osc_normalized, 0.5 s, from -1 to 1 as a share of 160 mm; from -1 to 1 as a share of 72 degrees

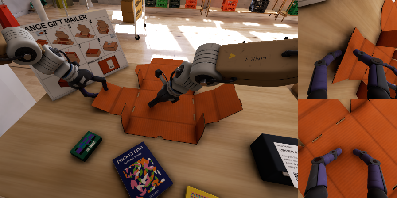R 536 46 18, 36 40 -84, 73 -68 0, 29, tips 0 -23 146, 0 22 146. L 550 291 32, 42 -34 -84, 40 -76 51, 29, tips 0 23 146, 0 -23 147. Base. Head 9 44. Camera 110 14 446, 71 11 -69, 15 -99 0

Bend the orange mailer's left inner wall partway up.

[0.000, 0.000, 0.000, 0.000, 0.000, 0.000, 0.32, 0.000, 0.000, 0.000, 0.000, 0.003, 0.006, -0.003, -0.182, 0.178, 0.000, 0.000, 0.000, 0.54, 0.000, 0.000, 0.000, 0.000, 0.000, 0.000, 0.000, 0.000, 0.000, 0.000, 0.000]
